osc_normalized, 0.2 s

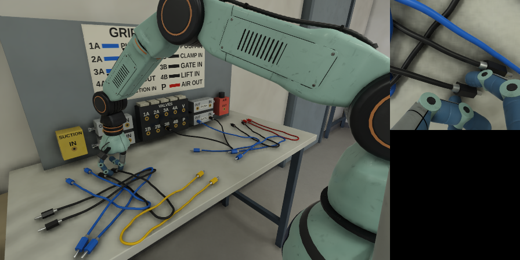R 592 221 14, 8 3 -100, 95 31 9, 33, tips 0 29 103, 20 12 146, -20 11 146. Base. Camera -57 398 413, 72 -59 -37, -63 -77 -1

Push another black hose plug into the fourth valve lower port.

[0.000, 0.000, 0.000, 0.000, 0.000, 0.000, 0.55, 0.000, 0.000, 0.000, -0.006, -0.004, 0.004, 0.015, -0.006, 0.000, 0.000, 0.000, 0.000]
